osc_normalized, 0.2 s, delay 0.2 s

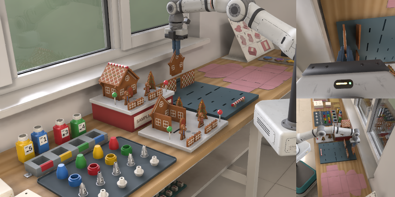R 632 456 185, 0 0 -100, -70 -72 0, 6. Base. Camera -1150 702 639, 93 -5 -36, -7 -100 -4

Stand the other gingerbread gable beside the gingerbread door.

[-0.252, -0.105, 0.069, 0.001, -0.001, 0.013, 0.93, 0.000, 0.000, 0.000]
